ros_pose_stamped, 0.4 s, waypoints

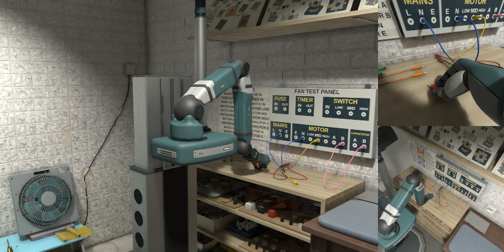R -19 532 14, -55 43 -72, 62 79 1, 0, tips 16 35 124, 16 56 125, 7 44 64. Base. Camera 1015 -828 457, -75 65 -14, 66 75 -1
pose: {position: {x: -0.0186, y: 0.5325, z: 0.0135}, orientation: {x: -0.302, y: -0.876, z: -0.126, w: 0.355}}
gripper: {position: 0.0000}
thumb: {thumb_x: 0.0160, thumb_y: 0.0350, thumb_z: 0.1239}
index: {index_x: 0.0160, index_y: 0.0559, index_z: 0.1255}
middle: {middle_x: 0.0067, middle_y: 0.0442, middle_z: 0.0635}
base: {forward: 0.0000, left: 0.0000, turn_left: 0.000}

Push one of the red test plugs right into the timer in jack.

pose: {position: {x: -0.0233, y: 0.5415, z: 0.0101}, orientation: {x: -0.324, y: -0.810, z: -0.183, w: 0.454}}
thumb: {thumb_x: 0.0163, thumb_y: 0.0394, thumb_z: 0.1224}
index: {index_x: 0.0165, index_y: 0.0519, index_z: 0.1240}
middle: {middle_x: 0.0066, middle_y: 0.0447, middle_z: 0.0629}
